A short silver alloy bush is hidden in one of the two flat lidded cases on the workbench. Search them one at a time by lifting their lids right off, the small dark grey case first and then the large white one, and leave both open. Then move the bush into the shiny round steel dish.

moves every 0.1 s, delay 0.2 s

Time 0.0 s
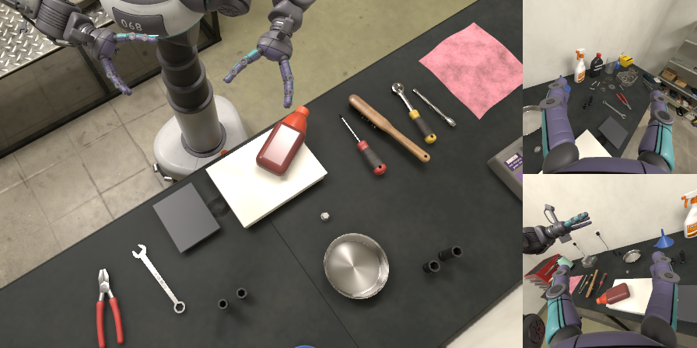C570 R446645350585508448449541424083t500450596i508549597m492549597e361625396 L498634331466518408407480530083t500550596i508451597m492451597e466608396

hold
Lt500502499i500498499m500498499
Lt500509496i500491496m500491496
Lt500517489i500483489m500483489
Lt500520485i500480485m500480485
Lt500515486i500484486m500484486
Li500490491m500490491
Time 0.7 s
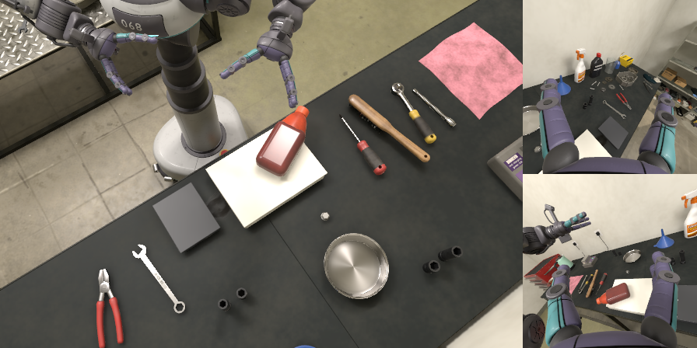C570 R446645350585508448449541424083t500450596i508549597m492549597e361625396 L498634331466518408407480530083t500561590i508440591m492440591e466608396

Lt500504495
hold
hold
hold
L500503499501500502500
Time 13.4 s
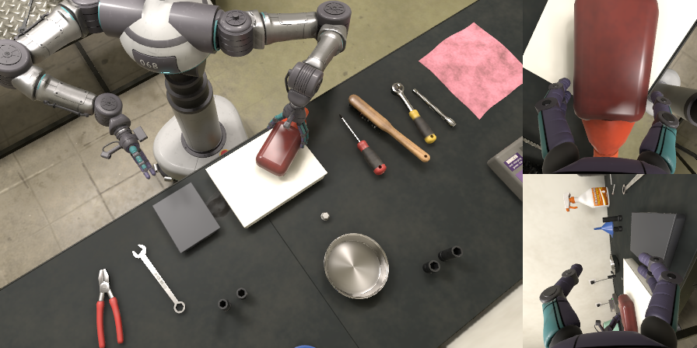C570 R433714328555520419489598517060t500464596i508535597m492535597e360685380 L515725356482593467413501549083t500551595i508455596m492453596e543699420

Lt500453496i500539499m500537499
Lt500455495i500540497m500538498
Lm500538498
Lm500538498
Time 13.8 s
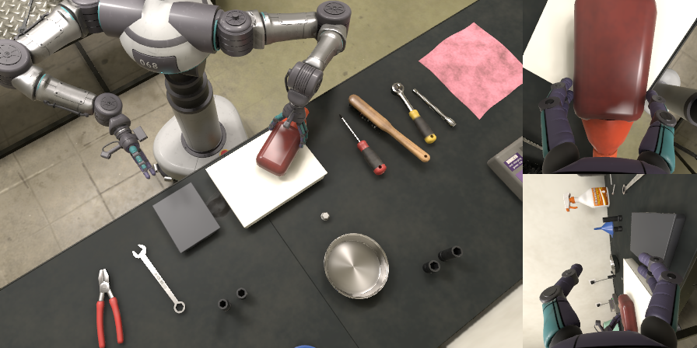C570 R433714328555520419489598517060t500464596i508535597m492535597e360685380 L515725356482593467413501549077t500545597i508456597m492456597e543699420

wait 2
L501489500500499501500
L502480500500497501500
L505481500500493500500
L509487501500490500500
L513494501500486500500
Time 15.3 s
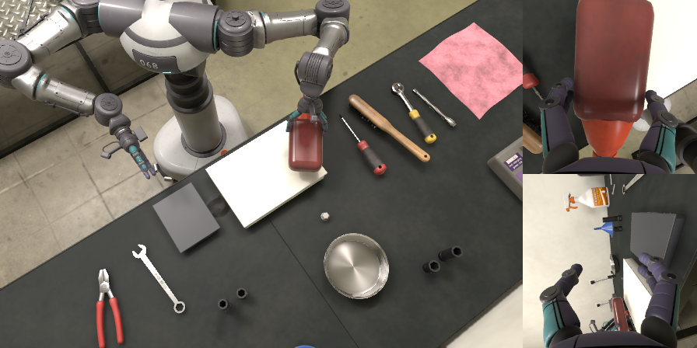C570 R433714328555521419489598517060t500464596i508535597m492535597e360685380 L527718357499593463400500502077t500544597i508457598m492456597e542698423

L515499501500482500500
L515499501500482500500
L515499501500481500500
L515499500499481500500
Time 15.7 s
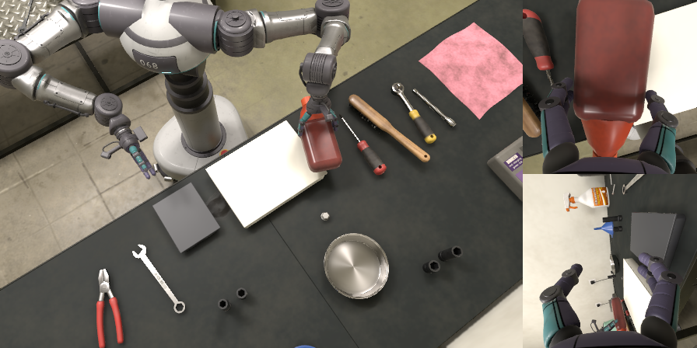C570 R433714328555521419489598517060t500464596i508535597m492535597e360685380 L534719357510593464403500475077t500545596i508457598m492457597e542697424

L515502501499483500500
L514514504500488500500
L513526505500493500500
L508528504
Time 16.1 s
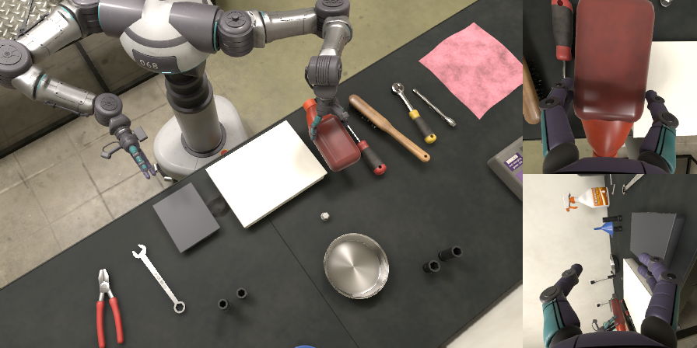C570 R433714328555521419489598517060t500464596i508535597m492535597e360685380 L541719357519593467413500450077t500545596i508457598m492457597e542697423

L502524502
L500518501
L499513501
L499507501
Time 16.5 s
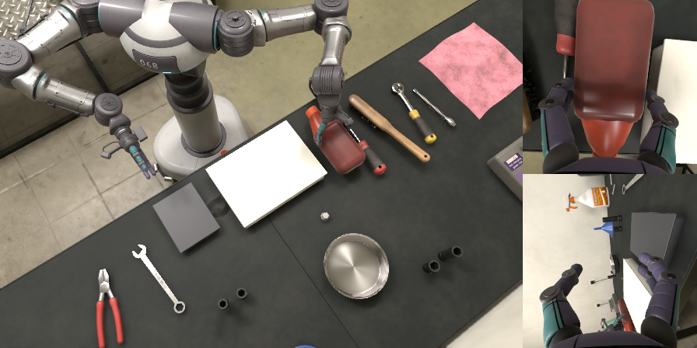C570 R433714328555521419489598517060t500464596i508535597m492535597e360685380 L545730359521593469417500445077t500545596i508457598m492457597e541698427

hold
L500499500t500458496m500540497
hold
L500500500t500468500i500530501m500531501
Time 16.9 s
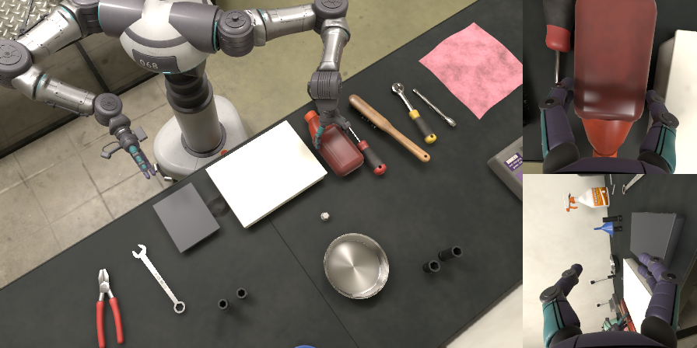C570 R433714328555520419489598517060t500464596i508535597m492535597e360685380 L544734359521593469417500445077t500545596i508457598m492457597e541698428

L500500500t500489502i500510502m500510502
Lt500500501i500499500m500499500
Lt500500501
Lt500499501i500499500m500499500
hold
Lt500499501i500498500m500498500
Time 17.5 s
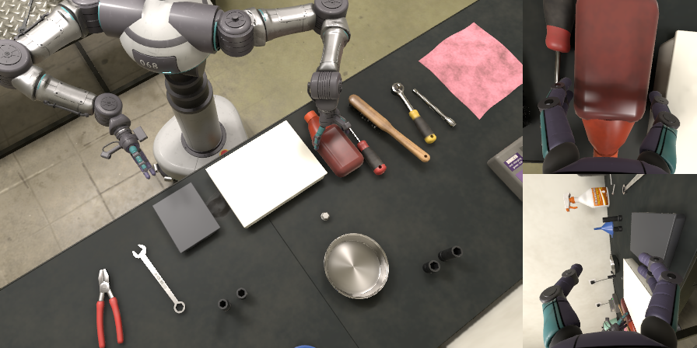C570 R433714328555520419489598517060t500464596i508535597m492535597e360685380 L544734359521593469417500445083t500549595i508455597m492455597e541698428

Lt500504499i500493498m500493498
Lt500508496i500490495m500488494
Lt500510494i500490495m500489494
Lt500506497i500494497m500494497
Lt500502498m500499499
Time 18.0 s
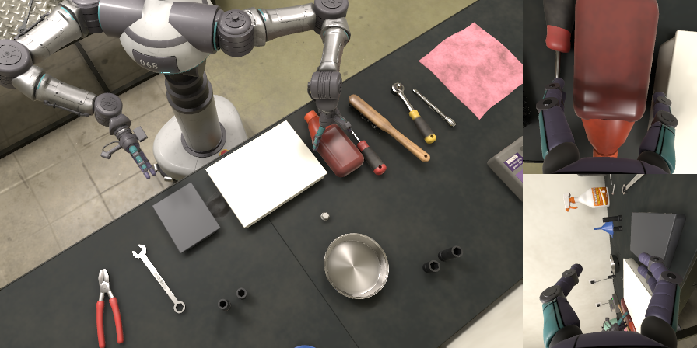C570 R433714328555520419489598517060t500464596i508535597m492535597e360685380 L545734359521593469417500445083t500555593i508447595m492446594e541698428

Lt500499500
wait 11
L500499500
L500494500
L500489500
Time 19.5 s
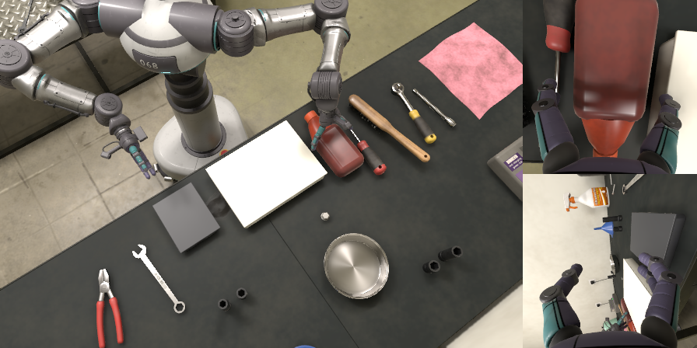C570 R433714328555520419489598517060t500464596i508535597m492535597e360685380 L544734359521593469417500445083t500558591i508442592m492443592e541698428

L500485500e502496498
L499483499e502496497
L495480497e503497493
L490479494e504498488
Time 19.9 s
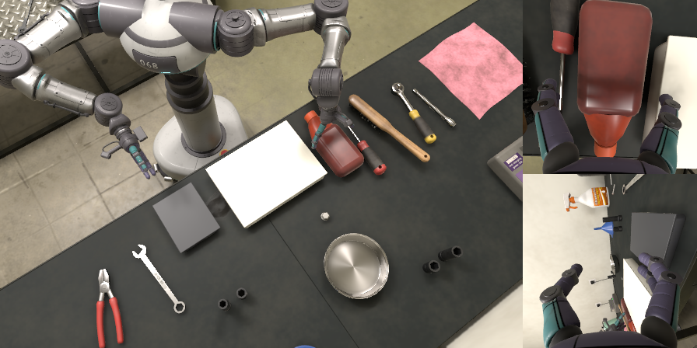C570 R433714328555520419489598517060t500464596i508535597m492535597e360685380 L545730359521593469417500445083t500558591i508442592m492443592e541698427

L484484490e502496484
L481490488
L487495492
L495498497
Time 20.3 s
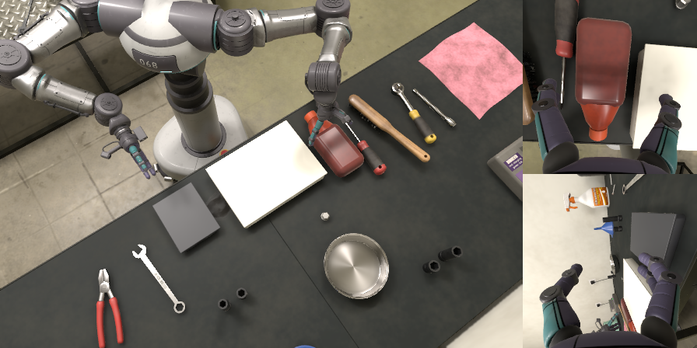C570 R433714328555520419489598517060t500464596i508535597m492535597e360685380 L541722356521593469417500445083t500558591i508442592m492443592e542696423

hold
hold
R502508500 L492501494499502501500t500499501i500505503m500500501
R505517500 L483502487498505501500t500496503i500509504m500504503
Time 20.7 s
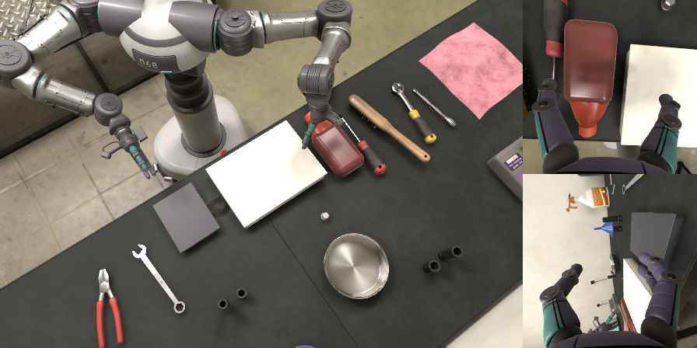C570 R433714328555520419489598517060t500464596i508535597m492535597e360685380 L537721354521593469417500445083t500558591i508442592m492443592e543696419

R506522500 L477502482497507501500t500493505i500511504m500508505
R507523501500501501500 L473502479496509502500t500490504i500512502m500511504
R506522500 L467503475495511503500t500488503i500510501m500512503
R506520500 L462504472494512503500t500489501i500510500m500512501
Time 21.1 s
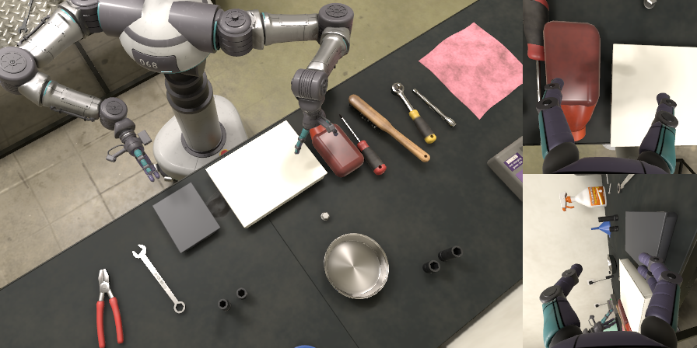C570 R435720328555520419489598517060t500464596i508535597m492535597e362690378 L531722349518592465413498450083t500555593i508450596m492446594e543696414

R505519500 L460504470494512503500t500494500i500510500m500511500
R505516500 L460503469494513503500t500496500i500505500m500510500
R503510500 L459503469494513503500t500494500i500505500m500504500
L459504469494513503500t500492500i500504500m500504500
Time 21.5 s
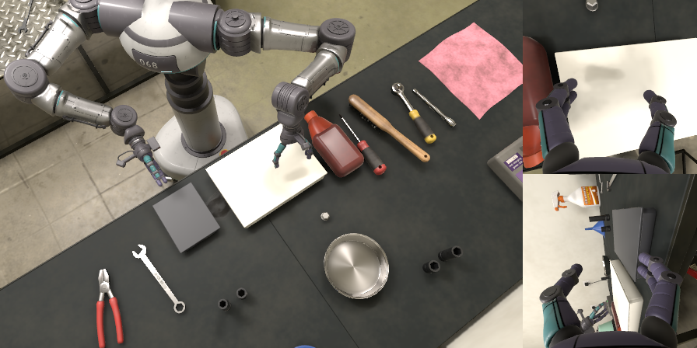C570 R437729328554521419488598517060t500464596i508535597m492535597e365697376 L516723337507589456406491466069t500542596i508463597m492461597e543696402

L459504469494513503500t500495500i500501500m500501500
L460504469494513503500t500492501i500510500m500510500e485504466
L460504469494513503500t500503500i500501500m500501500e483506467
L459504469494513503500t500500499m500501500e479506470
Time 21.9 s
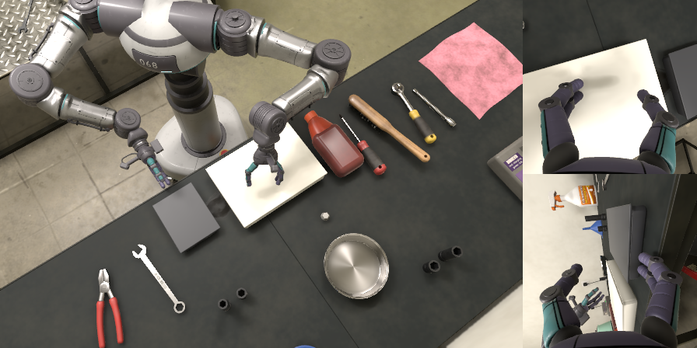C570 R438731328554521419488598517060t500464596i508535597m492535597e366700376 L498725324494585448402484486057t500535596i508467597m492466597e538696386

L459503469493513504500t500498500i500501500m500502500e477506471
L460504469493513504500t500497500i500498500m500499500
L461504470494512503500t500498500
L463503471495511502500
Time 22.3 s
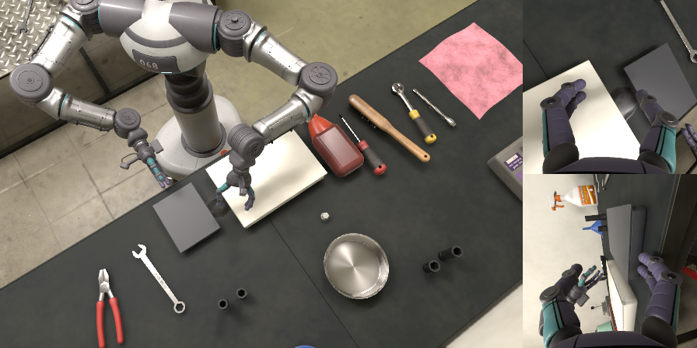C570 R438731328554521419488598517060t500464596i508535597m492535597e365700376 L480727310480580443402479506053t500534596i508470597m492469597e529698373

L468503475495510502500
L474502480496509502500
L479502484496507502500
L483501487497505502500
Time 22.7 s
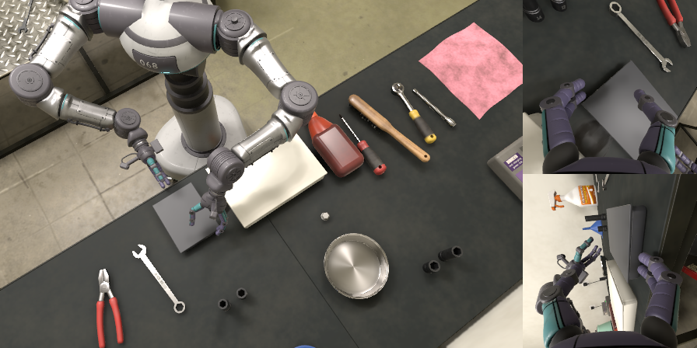C570 R438731328554521419488598517060t500464596i508535597m492535597e365700376 L465728298467574442406477524052t500532596i508469597m492469597e518700362

L490501493
hold
hold
hold
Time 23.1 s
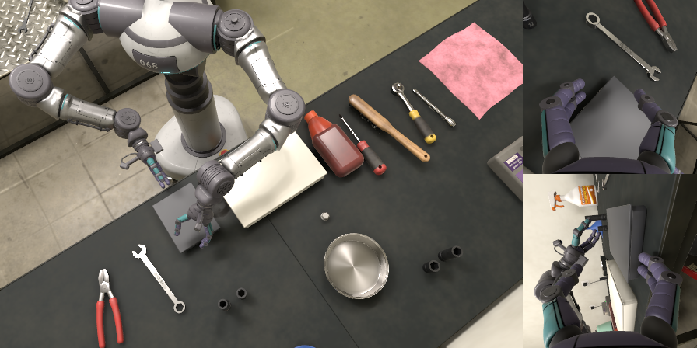C570 R438731328554521419488598517060t500464596i508535597m492535597e365700376 L457729292461571442409476532052t500532596i508469597m492469597e512701358

hold
R504502494 L500502500
R507504489 L499506499
R506505490 L498508498
R503505494 L498508499
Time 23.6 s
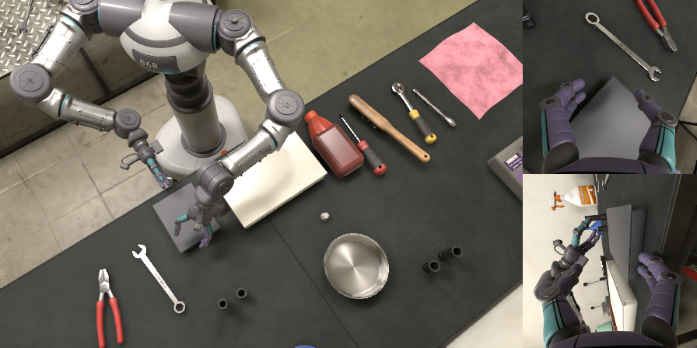C570 R439732327554521419488598517060t500464596i508535597m492535597e366700375 L457730292461571442408476532052t500532596i508469597m492469597e512701358

R501505498 L499505500
R500505499
hold
hold
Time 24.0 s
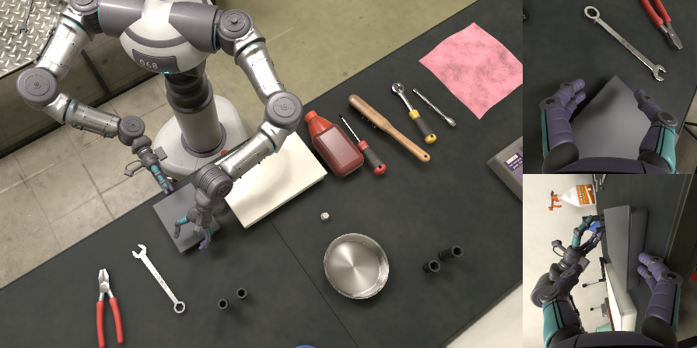C570 R440734324555521419488598517060t500464596i508535597m492535597e369702374 L457733292461571442408476532052t500532596i508469597m492469597e511702358

hold
R500498500 L500505500
R500496500i500502500m500502500 L500510501
R502497497 L498508503
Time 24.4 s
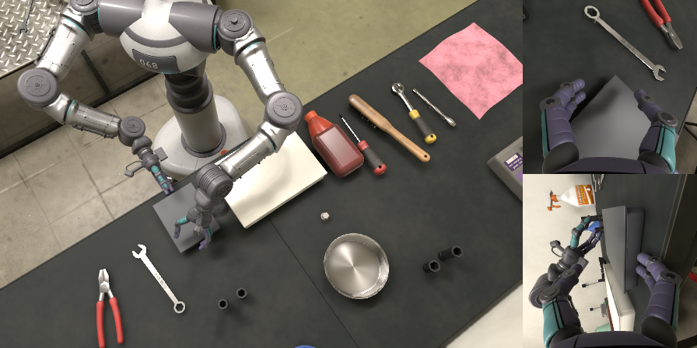C570 R440735324554521419488598517058t500464596i508534597m492534597e369702374 L457733292461571441408476532052t500532596i508469597m492469597e511702358

R504498495 L496502505
R504499494 L496500506
R504500494 L496499506
R503500495 L497499506
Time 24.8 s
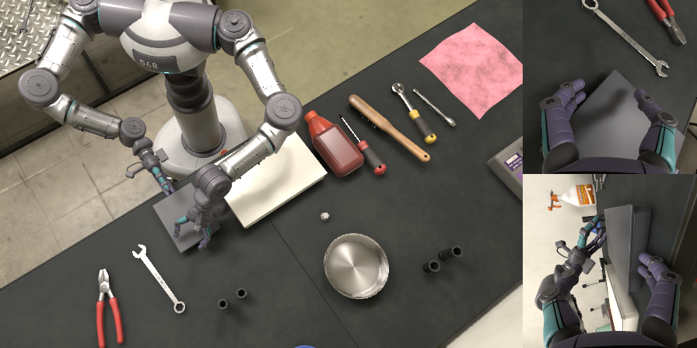C570 R441734322554521419488598517060t500464596i508536597m492536597e370702374 L455736293461571442408476532052t500532596i508469597m492469597e511704358

R503500496i500499500m500499500 L497499505m500504500
L497500503m500509500
R502500497 Lm500513500
Rm500497501 L498500502m500516501
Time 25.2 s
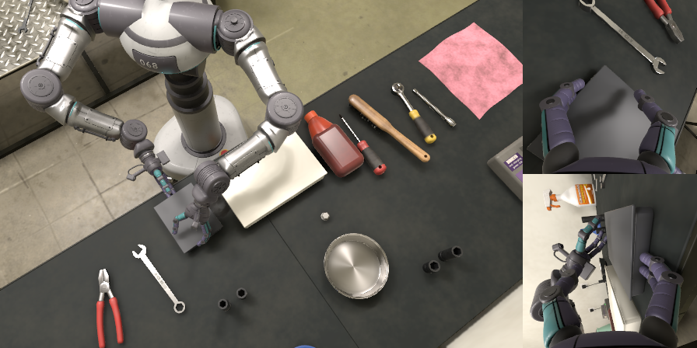C570 R442734321554522419488598518061t500464596i508536597m492537596e371702373 L455735295461571441408476532057t500532596i508469597m492458596e512703358

Ri500498500 Lm500518501
Lm500520500
Rm500496501 Lm500522500
R502500498499500499500i500497500 Lm500524500
Ri500497501m500496502 Lm500525499
Rm500495502 Lm500526499
Lm500528498
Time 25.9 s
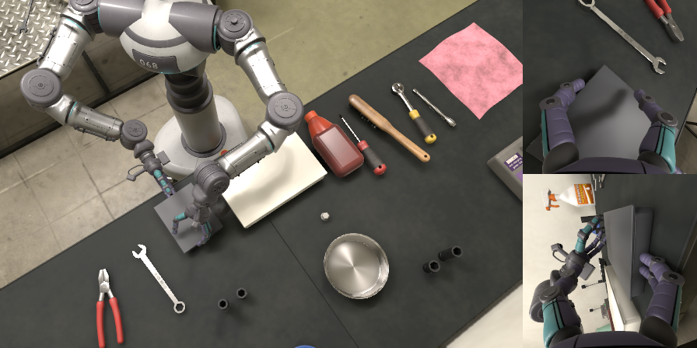C570 R442734321555522419487597518061t500464596i508536596m492537596e371701373 L455735295461571441408477533057t500532596i508469597m492459595e512703358

Rm500495502 Lm500524497
Lm500525497
R502499496 L497500504m500525497
R504499494 L495499506m500526497
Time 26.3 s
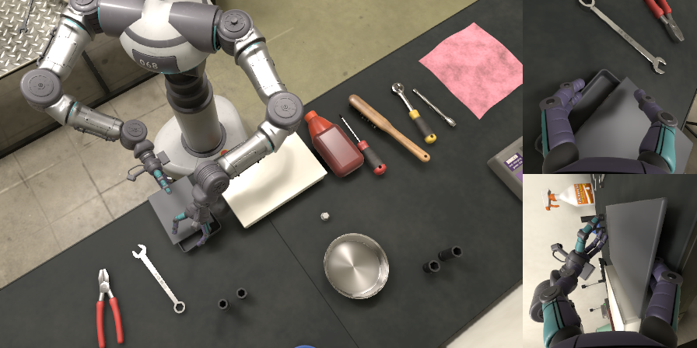C570 R442734321555522419487597518061t500464596i508536597m492536596e371701373 L455735295461571441408477533054t500532596i508469597m492465596e512703358

Rm500494501 Lm500527496
Lm500530496
R503500495m500493502 Lm500532495
R503500495 Lm500533494
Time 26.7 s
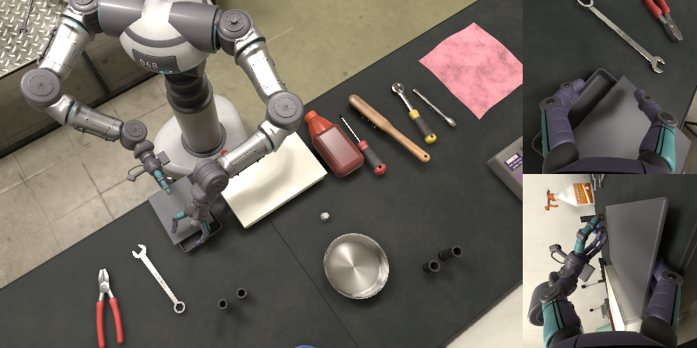C570 R442734321555523420487597519061t500464596i508536597m492537596e371701373 L454735295461571441408477533056t500532596i508469597m492461597e512703359

Ri500497501m500492502 Lm500534494
Rt500499500i500498501m500493502 Lt500502500m500523499
R501500498t500498500m500494502 L498501501t500496500i500504500m500511501
R498500503i500499501 L501501497t500490499i500509500m500512501
R497499504m500494502 L504502493t500483498i500514499m500516501
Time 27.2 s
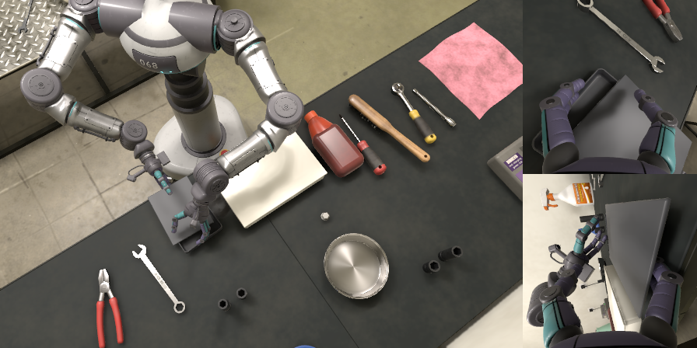C570 R443734321555523420487597519061t500464596i508536597m492537596e372701373 L454735295461571441408477533056t500533596i508469597m492461597e512703359

Ri500501500m500497501 L505502491t500505500i500495500m500504500
R499500501i500502499m500503499 L504500493i500491500
Rm500505498 L502497497m500495499
L500495499
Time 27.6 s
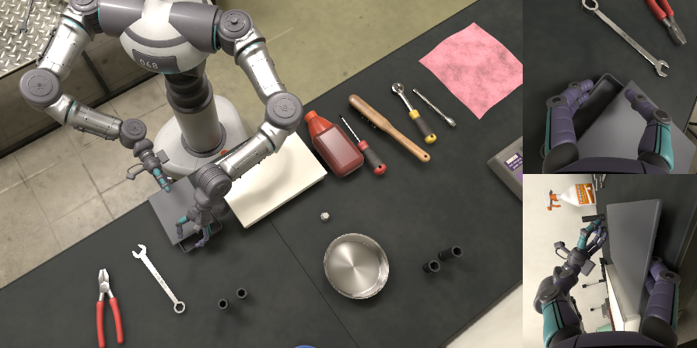C570 R442733322555521419488598518060t500462596i508535597m492532598e370702373 L456735292461571441408476532041t500525596i508474597m492472597e511703358

Rm500503499 L500495500m500498500e500501500
Le500502500
hold
hold
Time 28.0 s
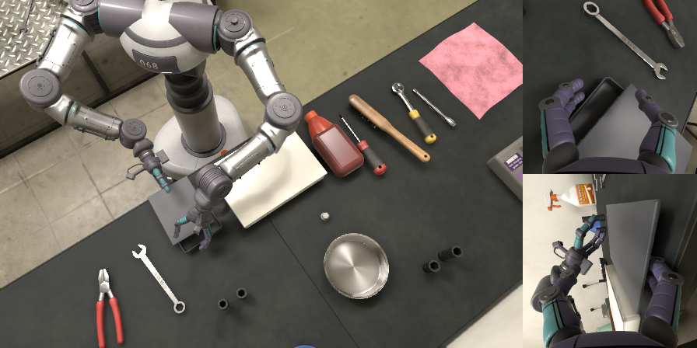C570 R442734322555521419488598517063t500462596i508537597m492536597e370702373 L456734292461571442408476532055t500533596i508467597m492467597e511703358

Rt500502500i500499500m500499500 L502489497
R499501501t500505500i500495500m500495500 L505479494
Rt500505500i500494500m500494500 L512474497
R499501501i500494500m500494500 L521475502
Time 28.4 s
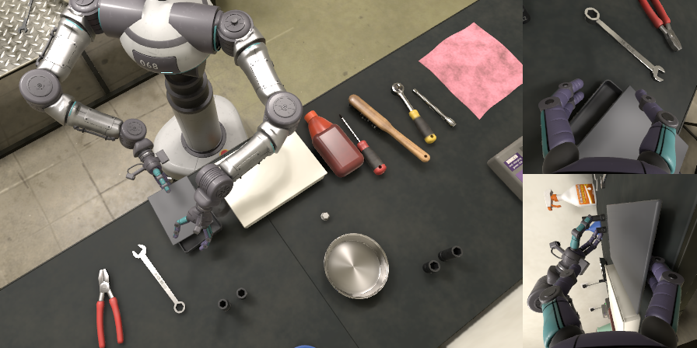C570 R442734322555521419488598517062t500463596i508536596m492536596e370702373 L457731291461571442408476532055t500534596i508467597m492467597e511703358

R500500502t500502500i500494500m500494500 L533481511
R500500502i500495500m500495500 L542488519
R500501501t500502500i500495500m500495500 L545491522
Rt500503500i500495500m500495500 L544492522
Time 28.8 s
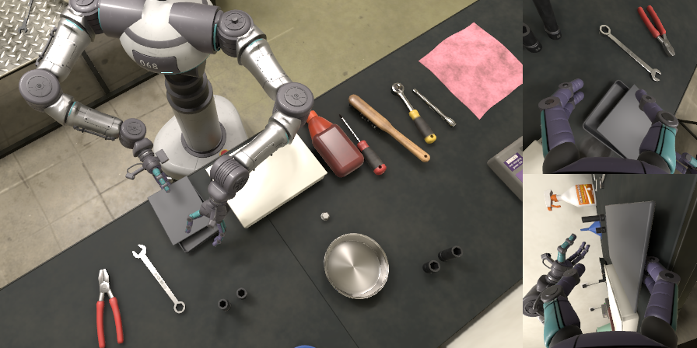C570 R441734322555521419488598517051t500468596i508529596m492529596e370702374 L468722294461571441408476532055t500534596i508467597m492467597e516698361

Rt500504500i500495500m500495500 L538493519
R500500500t500504500i500495500m500495500 L532494516
R500501500t500504500i500495500m500495500 L525495512
Rt500505500i500495500m500495500 L520496510
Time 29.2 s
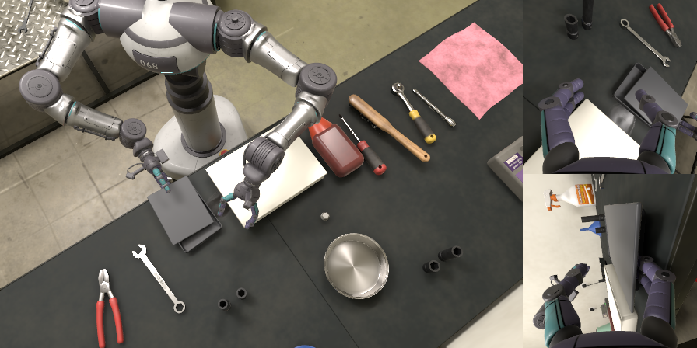C570 R441734322555521419488598517042t500471596i508524596m492524597e370703374 L485719302461571441408476532055t500534596i508467597m492467597e530697373

Rt500505500i500495500m500495500 L511497506
R500500500t500505500i500495500m500495500
R500501500t500505500i500495500m500495500
Rt500505500i500496500m500495500 L500500500
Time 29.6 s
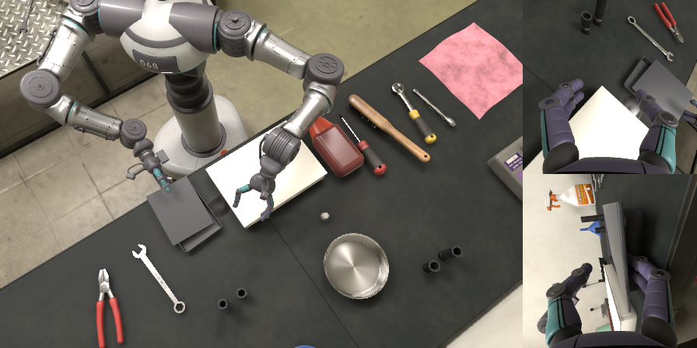C570 R441735322555521419488598517032t500476596i508518597m492519597e370703374 L492717306461571441408476532055t500534596i508467597m492467597e534697379

Rt500505500i500496500m500495500
R500501500t500505500i500496500m500495500
Rt500505500i500496500m500495500
Rt500505500i500496500m500495500
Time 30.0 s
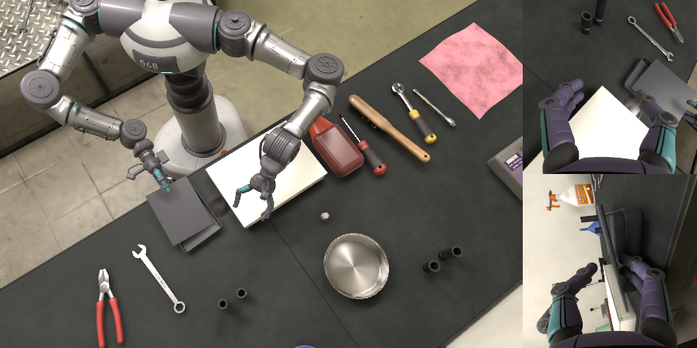C570 R441735322555521419488598517021t500482596i508514597m492514597e370703374 L492717306461571441408476532055t500534596i508467597m492467597e534697379

Rt500505500i500496500m500495500
R499501501t500505500i500495500m500495500
Rt500505500i500495500m500494500
R500501500t500505500i500495500m500494500
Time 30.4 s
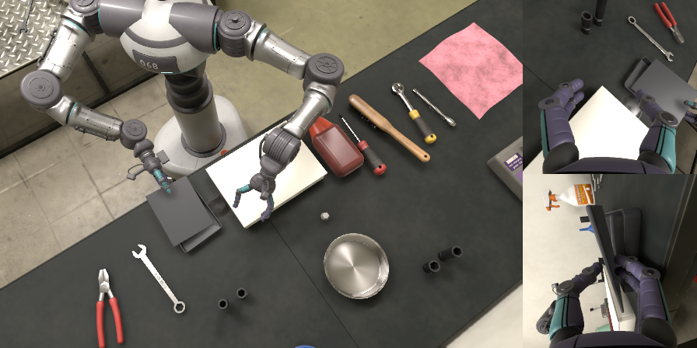C570 R441735322555521419488598517010t500488596i508509597m492509597e370703374 L492717306461571442408476532055t500534596i508467597m492467597e534697379

Rt500505500i500495500m500494499
Ri500496500m500499499
Rt500513493i500490495m500489494
Rt500524481i500481487m500479486
